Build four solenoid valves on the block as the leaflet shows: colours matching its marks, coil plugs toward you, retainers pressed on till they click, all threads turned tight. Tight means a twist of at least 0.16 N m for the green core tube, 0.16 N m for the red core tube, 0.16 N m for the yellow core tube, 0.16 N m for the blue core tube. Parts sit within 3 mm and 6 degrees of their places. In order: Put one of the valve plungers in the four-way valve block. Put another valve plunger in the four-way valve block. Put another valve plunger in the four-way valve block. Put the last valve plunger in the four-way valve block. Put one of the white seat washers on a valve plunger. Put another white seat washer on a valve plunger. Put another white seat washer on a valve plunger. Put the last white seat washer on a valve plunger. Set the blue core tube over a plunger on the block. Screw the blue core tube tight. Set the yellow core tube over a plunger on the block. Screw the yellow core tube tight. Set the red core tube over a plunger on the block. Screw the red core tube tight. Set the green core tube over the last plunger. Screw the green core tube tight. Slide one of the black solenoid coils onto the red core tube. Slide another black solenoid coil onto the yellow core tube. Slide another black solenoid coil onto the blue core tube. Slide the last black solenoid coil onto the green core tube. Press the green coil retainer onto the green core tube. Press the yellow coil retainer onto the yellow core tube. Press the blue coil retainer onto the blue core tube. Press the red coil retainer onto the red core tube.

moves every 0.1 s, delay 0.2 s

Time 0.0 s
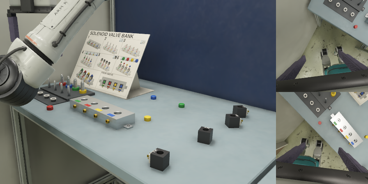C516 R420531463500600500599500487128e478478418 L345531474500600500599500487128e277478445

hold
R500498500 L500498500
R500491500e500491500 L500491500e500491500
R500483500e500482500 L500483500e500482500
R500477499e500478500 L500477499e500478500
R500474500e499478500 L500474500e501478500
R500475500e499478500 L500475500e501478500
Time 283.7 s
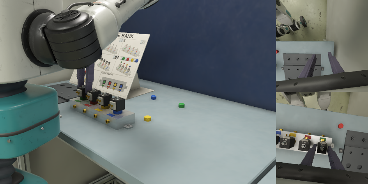C516 R448570496492599492430500571043e502483448 L359552539500600500420500560046e305503490

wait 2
R500483500
R502468500
R514469500
R528480501500500499500
R541490502500500499500
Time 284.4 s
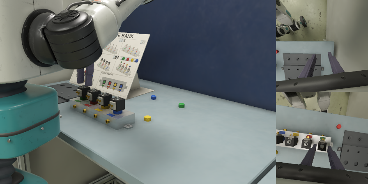C516 R450560496492599492430500571043e504479445 L359552539500600500420500560046e305503490

R548495502501500499500
R552498502501500499500
R553499502501500498500
R552500502501500498500
R552500503501500498500
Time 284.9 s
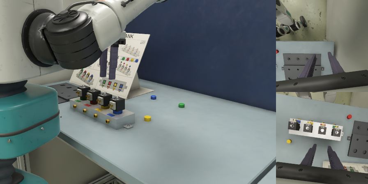C516 R476557497494600494430500571043e516480436 L359552539500600500420500560046e305503490

R552501503501500498500
R552502503e513504487
R552503502501500499500
R552503503502500498500
R552505503
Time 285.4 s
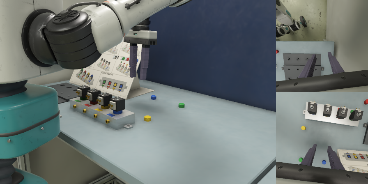C516 R504557499495600496430500571043e525483429 L359552539500600500420500560046e305503490

R552506503501500498500
R551509503501500498500
R549515502502500498500
R541525502502500498500
R532534502
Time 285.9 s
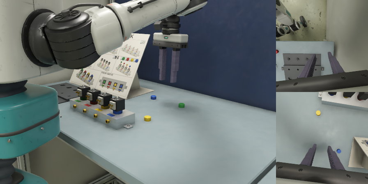C516 R532562500498600498430500571043e529489427 L359552539500600500420500560046e305503490

R518533501501500498500
R507525501
R501512501
R499504500
hold
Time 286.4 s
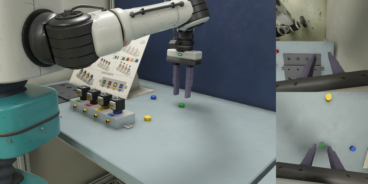C516 R541576501500600500430500571043e531497428 L359552539500600500420500560046e305503490

hold
R501503501
R502508501
R502516501
R501520500
